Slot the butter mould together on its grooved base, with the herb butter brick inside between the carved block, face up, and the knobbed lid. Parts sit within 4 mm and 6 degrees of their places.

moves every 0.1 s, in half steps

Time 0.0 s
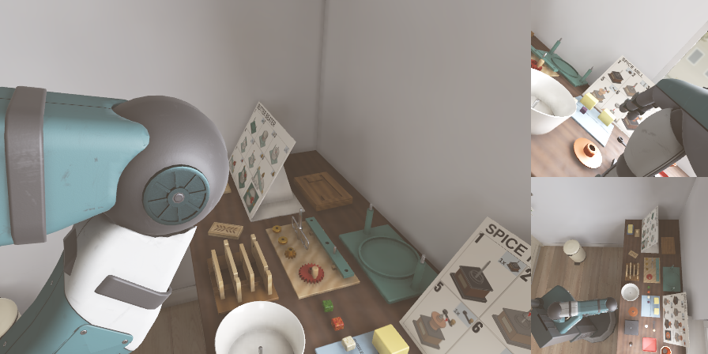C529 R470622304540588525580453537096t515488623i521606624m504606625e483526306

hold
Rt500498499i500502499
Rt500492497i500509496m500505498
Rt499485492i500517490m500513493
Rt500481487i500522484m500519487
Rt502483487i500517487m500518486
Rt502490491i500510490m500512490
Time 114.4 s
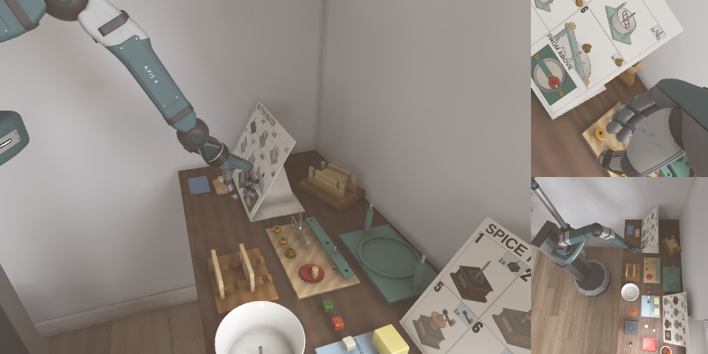C529 R483626453505600493585500552020t515529624i524564625m506565625e416498419

R493506468500504500500
R484510437500510500500
R478514412500514500500
R478518403500516500500
R478518399498516501500
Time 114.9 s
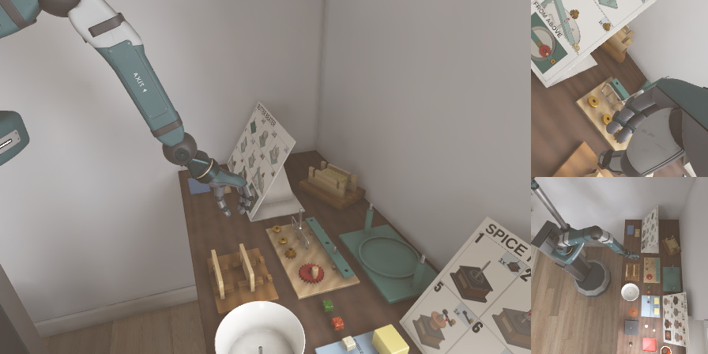C529 R479629435504600493591499542020t515529624i524564625m506565625e418496412

R477518397498516501500
R477516397498518501500
R478516399500518500500
R482514415500516500500
R485512436498512501500
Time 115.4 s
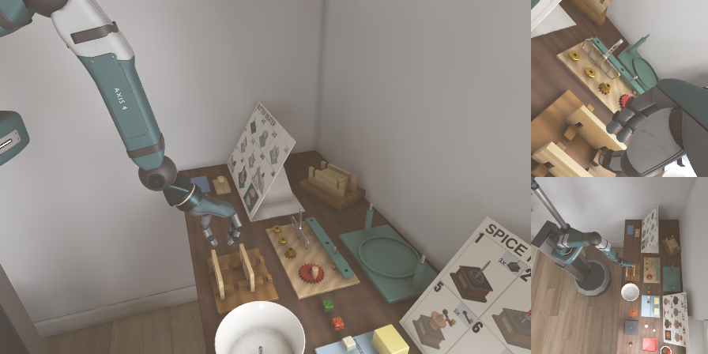C529 R473633411503600492596500528020t515529624i524564625m506565625e421496400

R492508462498506501500
hold
hold
hold
R494528501
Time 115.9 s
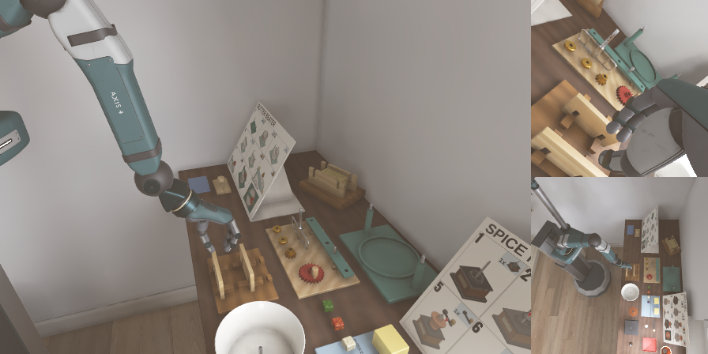C529 R472634408502600492596500527020t515529624i524564625m506565625e422496397

R487556502500498500500
R487562502
R492552502
R496544500
R497536499
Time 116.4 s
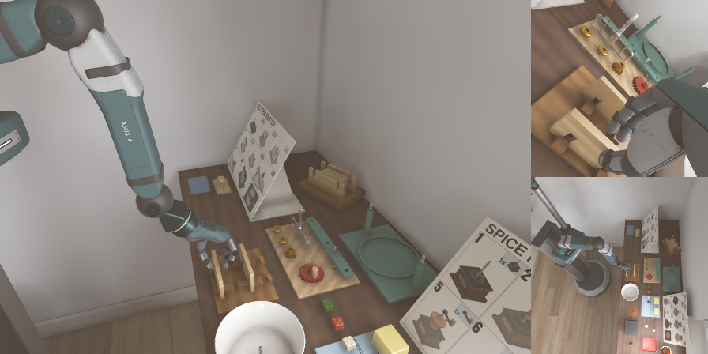C529 R470649408502600491596500528020t515529624i524564625m506565625e426508398

R500520500
hold
hold
R500500500t501505500i500495500m500495500
hold
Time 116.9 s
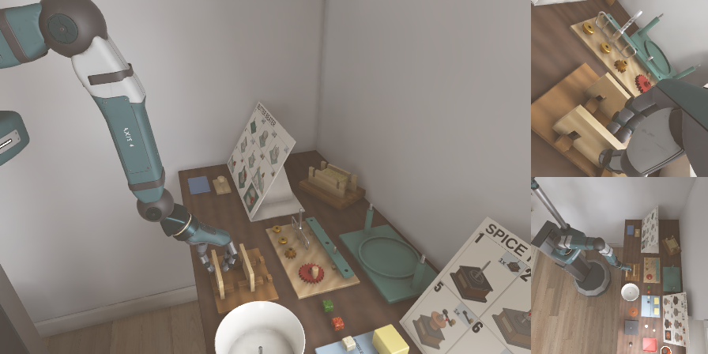C529 R470650408502600491596500528016t515531624i524562626m506562625e426511398

Rt500505500i500494500m500495500
Rt500504500i500494500m500495500
Rt500504500i500494500m500495500
Rt501500500i500497500m500495500
Rt500503499i500497499m500499499
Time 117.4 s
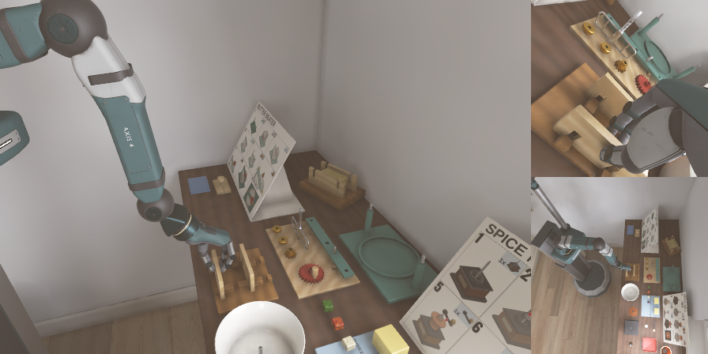C529 R470650408502600491596500528007t515533625i524556626m506556626e426511398

Rt501509497i499496498m500498498
Rt501515495i498494497m500496497
Rt501516495i498493497m500494497
hold
R500496500
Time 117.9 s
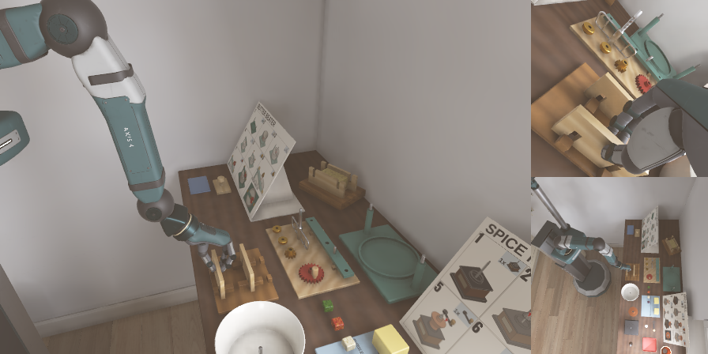C529 R470650408502600491596500528005t515536624i524556625m506557625e426511398

R500480500
R500460500t502514495
R497438499
R502422499
R511414495
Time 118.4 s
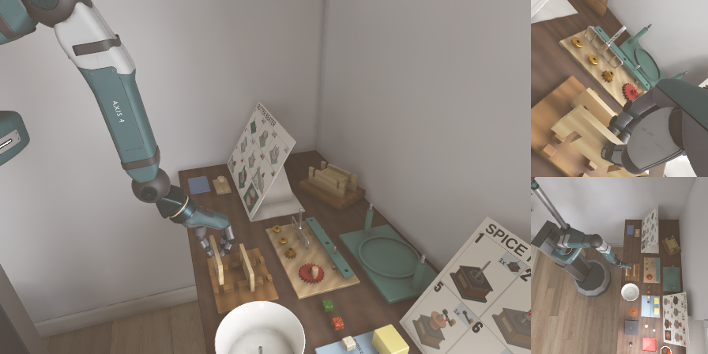C529 R470636408503600491596500528005t515536624i524556625m506557625e423499398

R523414488500502500500
R542424477500506500500
R560434468500508500500
R570440462501508502500
R571442464500508500500
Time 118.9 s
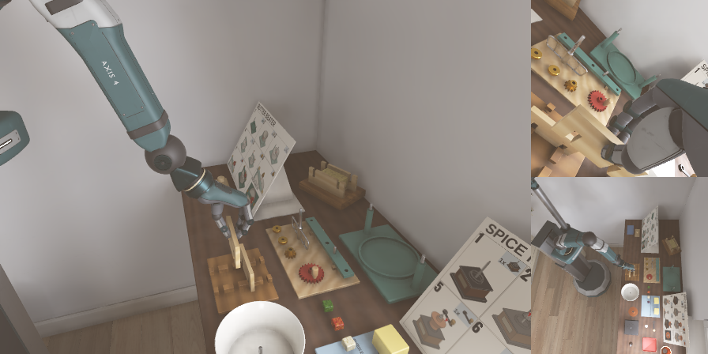C529 R484617401502600491598500522005t515536624i524556625m507557625e417486393

R560450468500508500500
R546462475
R528476484
R508492494500502500500
hold
